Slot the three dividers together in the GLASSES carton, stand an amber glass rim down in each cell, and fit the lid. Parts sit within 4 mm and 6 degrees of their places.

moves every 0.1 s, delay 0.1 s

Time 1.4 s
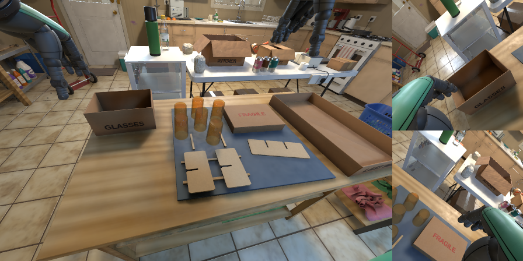C543 R553514341499600500478500598096t515488623i521606624m504606625r487607622l472604602e610495255 L434536324500600500523500403096t515512623i521394624m504394625r487393622l472396602e384526247 E486528

hold
R500495499 L500495499e502503503
R500487497501500500500e500486495 L501486498501500500500e506504506
R501477497e499474492 L501477498e509500506
R501471497e498467492 L501471497e512495506
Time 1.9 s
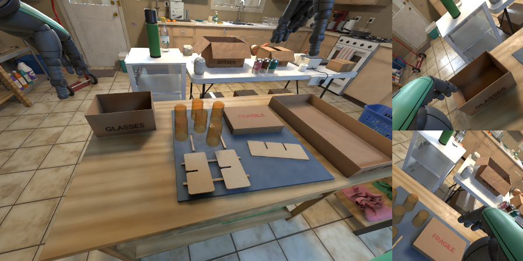C542 R552514342499600501478499598096t515488623i521606624m504606625r487607622l472604602e609494255 L433535325500600501523501403096t515512623i521394624m504394625r487393622l472396602e385531250 E486528

R501472498e496467495 L500473498e514494506
R500475501e496469496 L500476501e514494506
R499482503e497472497 L499483503e513495504
R499491503499500500500e499477499 L500492503499500500500e512499502
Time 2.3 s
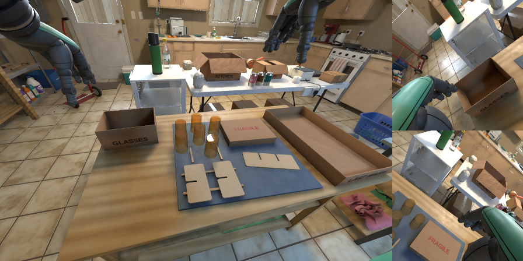C539 R551516348500600501478499597096t515488623i521606624m504606625r487607622l472604602e606494260 L432537331500600501523501403096t515512623i521394624m504394625r487393622l472396602e389540258 E486528

R499499502 L500499501e509505502
R500502501 L500502500
hold
hold
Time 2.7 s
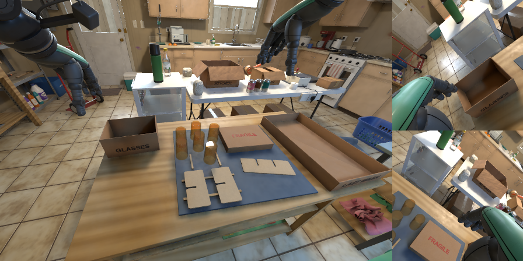C538 R550520350500600500478500597096t515488623i521606624m504606625r487607622l472604602e606495262 L431542333500600500523500403096t515512623i521394624m504394625r487393622l472396602e391546260 E486528

hold
hold
Rr500499500
Ri501500500m501500500r500482501l500495503 L500499500
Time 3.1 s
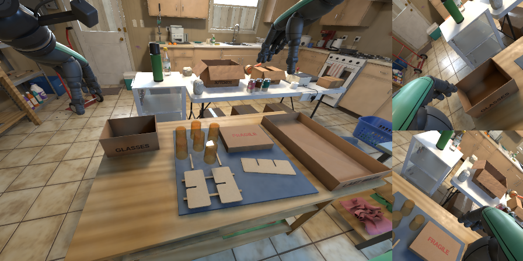C538 R550519350499600500478500597096t515488623i521606624m504606625r487607622l472604602e606495262 L431541333500600500523500403096t515512623i521394624m504394625r487393622l472396602e391546260 E486528

Ri502500500r501452490l503467506
Ri502500500m502500500r502438461l507440489
Rr502457449l507443460
Rr501483462l502471455
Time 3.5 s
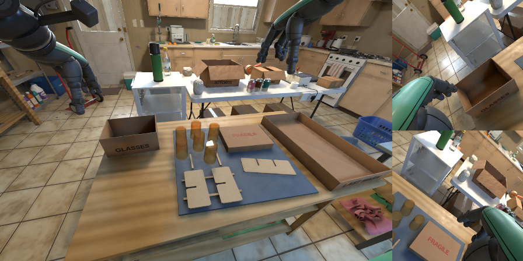C538 R550519350499600500478500597096t515488623i523605624m506606625r489542586l478544591e606495261 L431541333500600500523500403096t515512623i521394624m504394625r487393622l472396602e391546260 E486528

Rr501498481l500496471
Rl500501489
Rr500500495l501500495
Lr500501500
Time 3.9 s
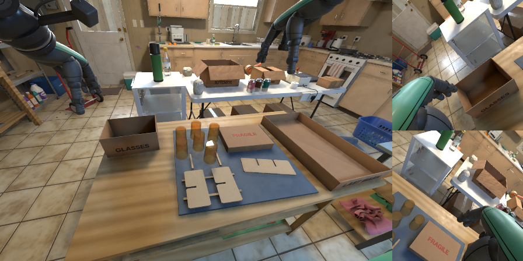C538 R550519350499600500478500597096t515488623i523606624m506606625r490540567l478539561e606495261 L431541333500600500523500403096t515512623i521394624m504394625r487393622l472396602e391546260 E486528

Rr500500499 Li501500500m501500500r500518501l500506503
Li502500500r501548490l503533506
Li502500500m502500500r502562461l507560489
Lr502544450l507556460
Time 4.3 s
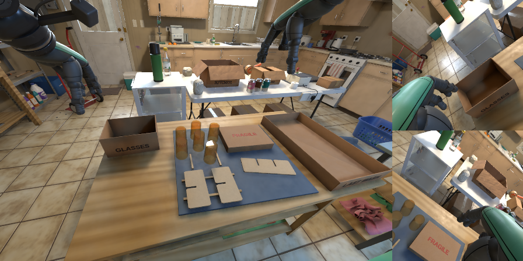C538 R550519350499600500478500597096t515488623i523606624m506606625r490540566l479539559e606495261 L431541333500600500523500403096t515512623i523395624m505394625r488443609l476431607e391546260 E486528

Lr501517458l502529455
hold
Lr500500493l501500492
Ll501500498
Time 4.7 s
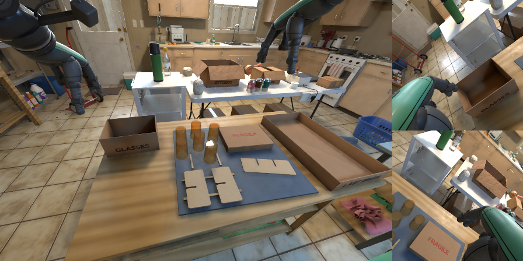C538 R550519350499600500478500597096t515488623i523606624m506606625r490540566l479539559e606495261 L431541333500600500523500403096t515512623i523394624m506394625r489460568l478461563e391546260 E486528

R503501500 Lr501500499l501500498
R510505500500502500500 Ll500499497
R521512501499504499500 Lr500500499
R531519501499507499500e516521497
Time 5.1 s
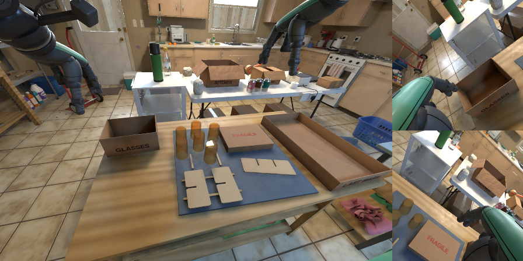C538 R554522350500600500480500598096t515488623i523606624m506606625r490540566l479539559e608497261 L431541333500600500523500403096t515512623i523394624m506394625r490460566l479461560e391546260 E486528

R538528500499508498500e521531496
R541536499499509498500e523538495
R540544498498509498500e522544495
R535548498498509499500e520551497
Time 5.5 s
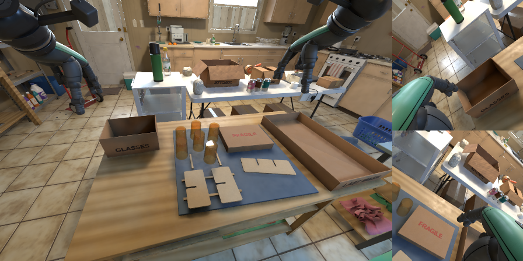C538 R568533350501600499491501600096t515488623i523606624m506606625r490540566l479539559e614507259 L431541333500600500523500403096t515512623i523394624m506394625r490460566l478461560e391546260 E486528

R526552497499508499500e516556499
R515552497500507499500
R503550497500506499500
R493546497501504499500e499555506
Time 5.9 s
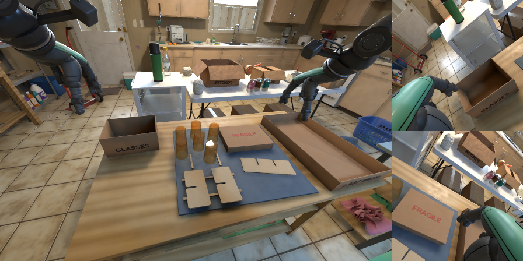C538 R577554349502600497501503600096t515488623i523606624m506606625r490540566l479539559e621529259 L431541333500600500523500403096t515512623i523394624m506394625r490460566l478461560e391546260 E486528

R485539497502503500500e494553508
R478531498503502501500e490549510
R477522499503501501500e488538510
R478515499503500501500e488531509
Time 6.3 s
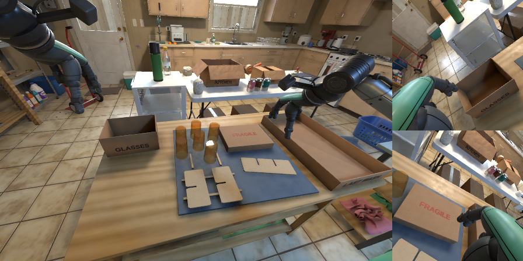C538 R571569348501600500506500600096t515488623i523606624m506606625r490540566l479539559e619550261 L431541333500600500523500403096t515512623i523394624m506394625r490460566l478461560e391545260 E486528

R482509499503500501500e491521506
R489505499502500501500e494514503
R495502500
hold
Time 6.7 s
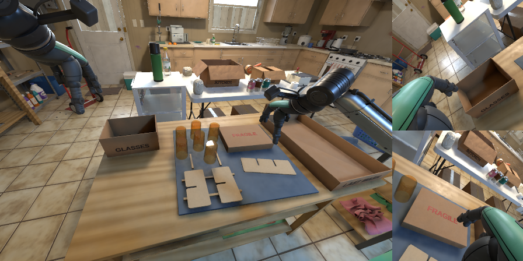C538 R564573348500600503506497600096t515488623i523606624m506606625r490540566l479539559e615561265 L431541333500600500523500403096t515512623i523394624m506394625r490460566l478461560e391546260 E486528

R500500500
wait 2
R500507500t500504501i500493501m500496500
R500516500t500510501i500492501m500490500
R500528500t500511501i501493501m500488500
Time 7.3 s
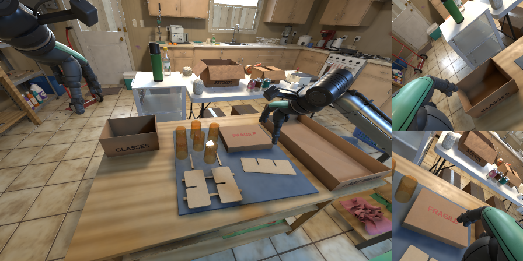C538 R564573349500600503506497600096t515489623i523604625m506605625r490540566l479539559e615561264 L431541333500600500523500403096t515512623i523394624m506394625r490460566l478461560e391546260 E486528

R500536499t500506500i501495500m500495500
R500545499t500504500i500495500m500496500
R500548500t500509501i500496500m500496500r500500499
R500546500t500502500i500499500m500498500r500501500
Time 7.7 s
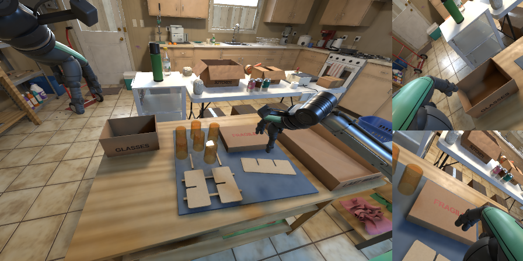C538 R564590348500600503506497600080t515500624i524593625m506595625r490540566l479539559e614568258 L431541333500600500523500403096t515512623i523394624m506394625r490460566l478461560e391546260 E486528

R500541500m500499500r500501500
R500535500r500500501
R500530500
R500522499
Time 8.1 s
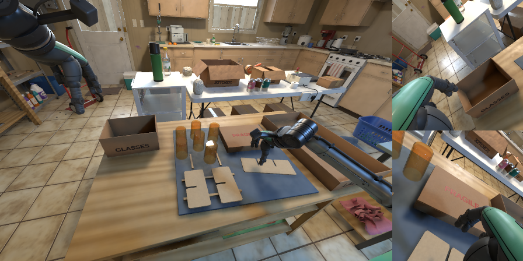C538 R564606348500600503506497600077t515501624i524593626m506593625r490540566l479539559e613573254 L431541333500600500523500403096t515512623i523394624m506394625r490460566l478461560e391546260 E486528

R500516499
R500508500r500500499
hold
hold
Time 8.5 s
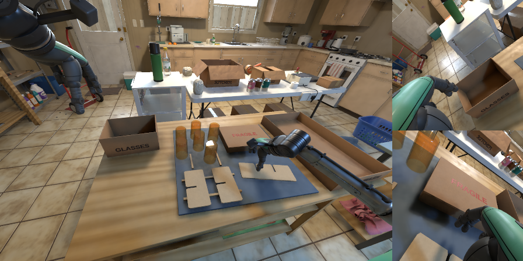C538 R565612348500600503506497600077t515501624i524593626m506593625r490540566l479539559e612575253 L431541333500600500523500403096t515512623i523394624m506394625r490460566l478461560e391546260 E486528

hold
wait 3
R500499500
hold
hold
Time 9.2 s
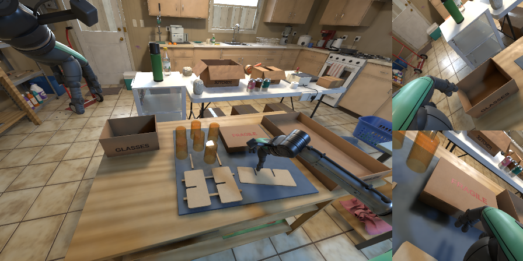C538 R564612348500600503506497600077t515501624i524593626m506593625r490540566l479539559e612575253 L431541333500600500523500403096t515512623i523394624m506394625r490460566l478461560e391546260 E486528

hold
R500492500
R502484498
R510478493
R521480486
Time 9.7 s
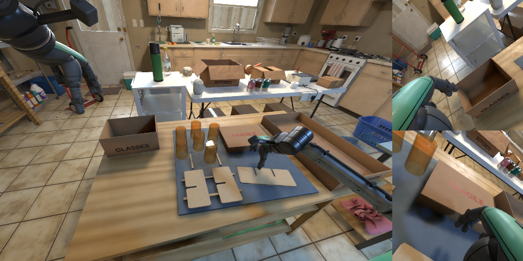C538 R566607347500600503506497600077t515501624i524593626m506593625r490540566l479539559e614573252 L431541333500600500523500403096t515512623i523394624m506394625r490460566l478461560e391546260 E486528

R533487479
R541496474
R543502474
R540506476
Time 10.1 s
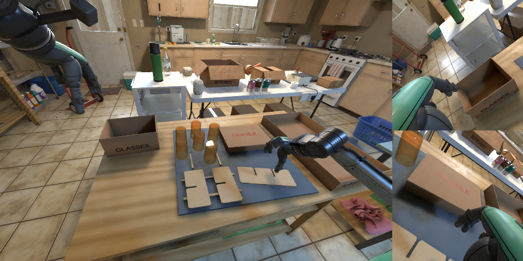C538 R580604338500600503506497600077t515501624i524593626m506593625r490540566l479539559e615575237 L431541333500600500523500403096t515512623i523394624m506394625r490460566l478461560e391546260 E486528

R529513483
R517520490500501499500
R507521496
R502518498
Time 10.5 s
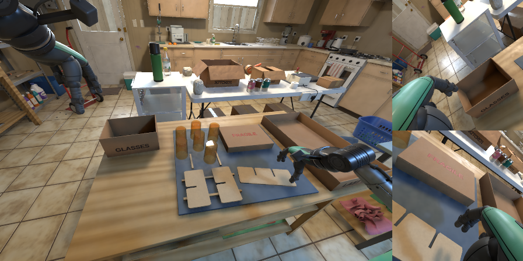C538 R589609333500600504506496600077t515501624i524593626m506593625r490540566l479539559e612578228 L431541333500600500523500403096t515512623i523394624m506394625r490460566l478461560e391546260 E486528

R500509500
hold
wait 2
R500501500
R500503499499500501500
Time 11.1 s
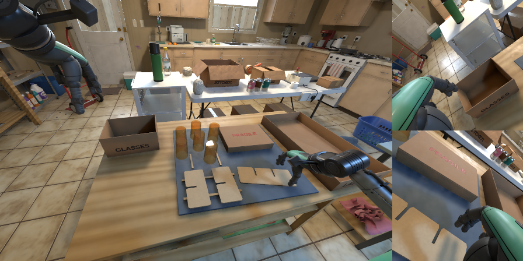C538 R589613333501600503506497600077t515501624i524593626m506593625r490540566l479539559e611579227 L431541333500600500523500403096t515512623i523394624m506394625r490460566l478461560e391546260 E486528

R500505499
R500506500
R500506500
R500505500
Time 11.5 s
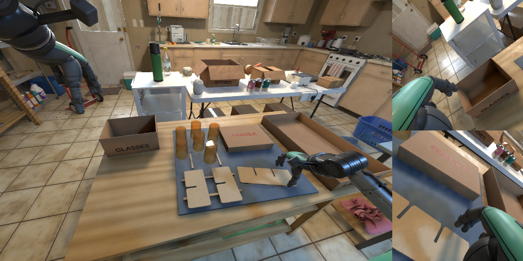C538 R589615333500600502506498600077t515501624i524593626m506593625r490540566l479539559e611579227 L431541333500600500523500403096t515512623i523394624m506394625r490460566l478461560e391546260 E486528

R500505500
R500505500
R500505500
R500505500
